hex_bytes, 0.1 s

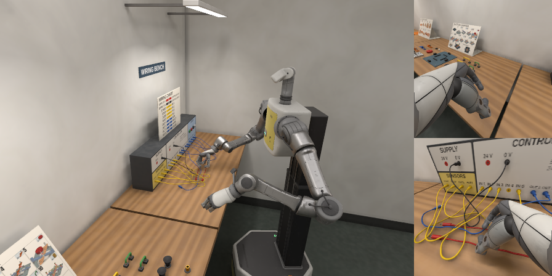R -10 898 1670, -13 80 -58, -98 0 21, 8, tips 17 34 122, 18 68 123, 7 47 80, -11 43 71. L 27 748 1021, -35 80 48, 81 0 59, 12, tips 17 -31 122, 18 -71 123, 7 -46 80, -11 -43 71. Base. Camera 932, 1 37 93, 100 -2 0

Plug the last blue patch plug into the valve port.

8498118688008137FFEF18008008008017F17FB800800800800800800800800800800800800E47800800800800800800800800800800800800800800800
